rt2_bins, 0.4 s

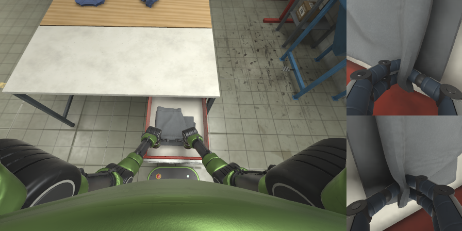R 392 -96 693, 49 -1 -87, 87 -2 49, 3, tips 0 -13 144, 12 7 146, -12 7 147. L 397 110 693, 49 -1 -87, -87 2 -49, 1, tips 0 9 142, 12 -9 145, -12 -9 145. Base. Head 0 66. Camera 92 0 1755, 41 0 -91, 0 -100 0

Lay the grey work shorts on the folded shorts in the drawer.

0 124 128 127 127 126 128 255 128 128 128 128 128 128 128 128 128 124 128 125 128 127 129 255 128 128 128 128 128 128 128 128 128 128 128 128 128 128
